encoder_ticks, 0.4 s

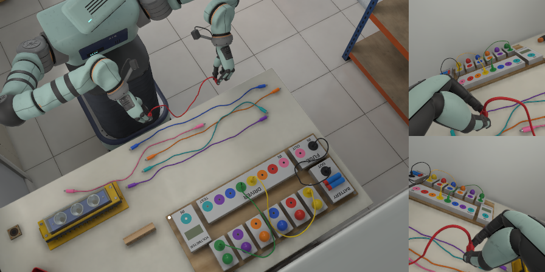R joints 131 57 -69 106 111 -97 131, 559 -4 1043, 8 41 -91, 98 -18 0, 2, tips 12 29 105, 13 49 105, 5 37 56. L joints 125 97 -71 113 121 -82 92, 559 239 1043, 7 -42 -91, -98 -17 0, 2, tips 10 -27 106, 13 -47 106, 6 -37 55. Torso joints 85. Base. Camera 1127 -123 2180, -34 19 -92, 50 86 -1
3542,2695,1266,3256,3305,942,3535,2,12,29,105,13,49,105,5,37,56,3473,3147,1235,3328,3425,1117,3091,2,10,-27,106,13,-47,106,6,-37,55,85,0,0,2048

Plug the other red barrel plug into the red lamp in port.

3539,2690,1265,3249,3303,944,3529,0,12,35,103,14,43,103,5,37,55,3470,3145,1233,3322,3423,1120,3085,0,13,-40,102,15,-37,103,6,-37,55,84,47,47,2048
